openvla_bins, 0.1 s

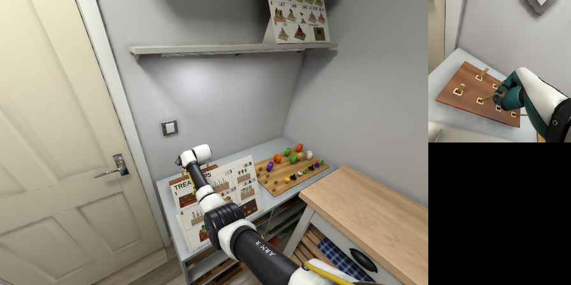R -106 162 857, 0 84 55, -40 -50 77, 0, tips 16 37 124, 17 50 125, 6 45 63, -10 43 56, -22 41 51. Base. Head -23 33. Camera 759, 0 -84 -55

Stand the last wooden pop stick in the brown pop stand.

128 129 129 128 128 128 0 128 128 128 128 128 128 128 128 128 128 128 128 128 128 128 128 128 128 128 128
